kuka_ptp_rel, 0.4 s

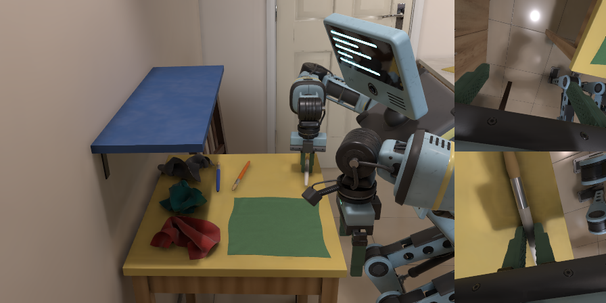R joints 149 40 -93 129 -74 87 5, 411 -137 19, 1 1 -100, -99 12 -1, 13. L joints 55 118 6 112 123 -98 22, 391 453 159, 0 0 -100, 0 -100 0, 110. Torso joints 174. Base. Camera 561 1156 715, 8 -90 -44, -100 -6 -5

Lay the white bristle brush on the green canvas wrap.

R: PTP_REL {A1 1.33, A2 -4.37, A3 3.96, A4 -5.32, A5 3.47, A6 3.35, A7 -10.00}
R: GRIP(10.0)
L: PTP_REL {A1 -0.15, A2 0.07, A3 0.09, A4 -0.02, A5 0.04, A6 0.05, A7 0.01}
